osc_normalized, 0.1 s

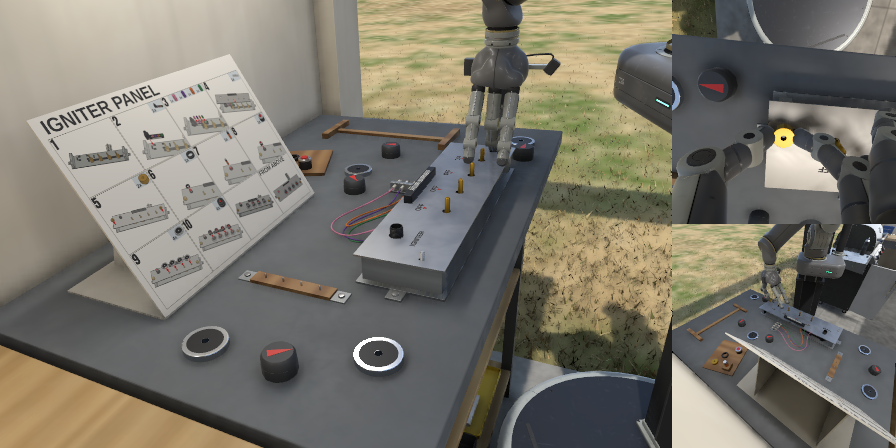R 300 -232 71, 0 0 -100, 37 93 0, 17, tips 0 -22 175, 30 104 173, 0 19 177, -30 101 174. Base. Camera 538 795 428, 8 -89 -46, -100 -5 -8

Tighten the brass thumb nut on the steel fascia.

[0.000, 0.000, 0.000, 0.000, -0.001, 0.033, 0.75, 0.000, -0.008, 0.000, 0.000, 0.000, 0.000, 0.000, 0.008, 0.001, 0.000, 0.000, 0.000, 0.000, 0.000, 0.000]
